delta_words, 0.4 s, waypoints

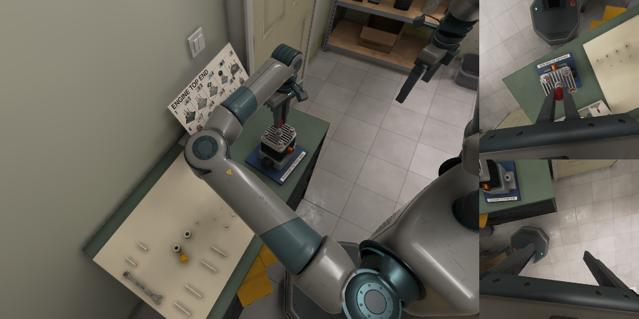R 525 661 648, 0 100 0, 79 0 62, 128. L 94 746 600, 0 100 0, -77 0 -63, 18. Base. Camera 988, -6 86 52, 100 6 0

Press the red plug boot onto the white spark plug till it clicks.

R right 0 L down 23 tipaway 0 close 18 B500500500
